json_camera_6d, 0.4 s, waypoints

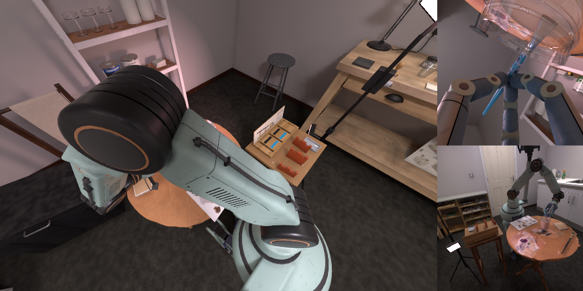R -224 21 603, 35 -46 82, -92 -31 22, 2, tips 0 -12 147, 7 5 146, -6 4 146. Base. Head -45 55. Camera 665, 0 -57 -82
{"arm": {"position": [-0.224, 0.021, 0.603], "rotation": [-0.156, 0.830, 0.535, -0.924, -0.314, 0.218], "gripper": 0.002, "thumb": [0.000, -0.012, 0.147], "index": [0.007, 0.005, 0.146], "middle": [-0.006, 0.004, 0.146]}, "base": [0.000, 0.000, 0.000], "head": [-0.785, 0.961]}

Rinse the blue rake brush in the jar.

{"arm": {"position": [-0.212, -0.010, 0.555], "rotation": [-0.157, 0.830, 0.536, -0.925, -0.313, 0.215], "gripper": 0.000, "thumb": [0.000, -0.006, 0.144], "index": [0.000, 0.001, 0.142], "middle": [0.001, 0.000, 0.142]}, "base": [0.000, 0.000, 0.000], "head": [-0.783, 0.961]}
